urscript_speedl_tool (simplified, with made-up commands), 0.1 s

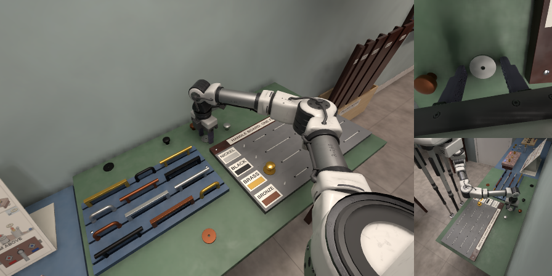R -54 600 596, 0 100 0, 64 0 -77, 55. Base. Camera 613, -6 71 70, 100 8 0

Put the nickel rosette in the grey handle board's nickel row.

speedl(in_tool([0.000, 0.000, 0.000, 0.00, 0.00, 0.00]), a=5)
rq_move(221)
set_base([0.000, 0.000, 0.00])
